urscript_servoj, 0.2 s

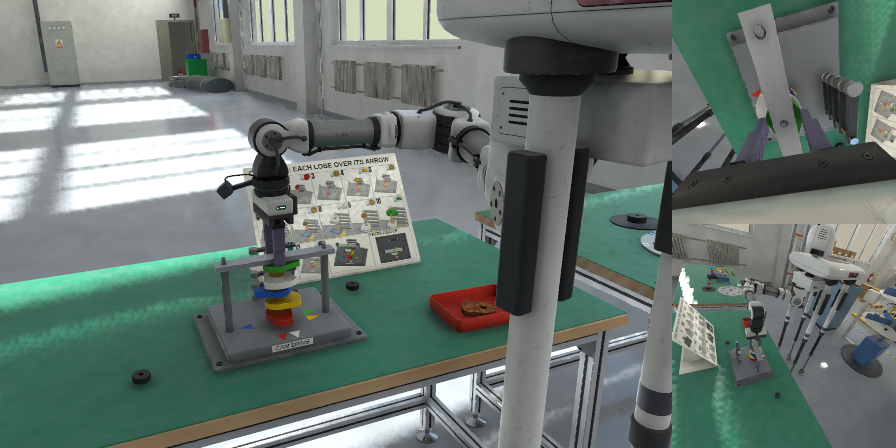R joints 31 97 -87 107 -82 90 -4, 682 188 992, -1 1 -100, 98 -17 -1, 46. Torso joints 682. Base. Camera -263 643 1383, 81 -51 -30, -54 -84 -2
servoj([0.5437, 1.6957, -1.5261, 1.8721, -1.4314, 1.5723, -0.0654])
rq_move(149)
set_torso([0.682])
set_base([0.000, 0.000, 0.0000])

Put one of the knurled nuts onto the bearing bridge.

servoj([0.5453, 1.7276, -1.4861, 1.8595, -1.3896, 1.6026, -0.0727])
set_base([0.000, 0.000, -0.0003])
